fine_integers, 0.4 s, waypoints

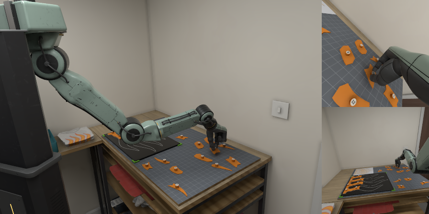R 579 -503 52, 3 -1 -100, 93 -37 3, 3, tips 19 39 149, 22 70 150, 8 52 85, -13 49 76. Base. Camera -531 -688 628, 88 38 -29, 38 -92 -7
57872,-50350,5175,25763,17530,222,263,1937,3937,14873,2153,7005,15040,824,5215,8481,-1322,4855,7552,0,0,0

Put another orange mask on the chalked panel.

59674,-45190,8093,25776,17538,231,2,2027,4433,14767,2226,6508,14921,825,5315,8153,-1322,4961,7209,9,0,1
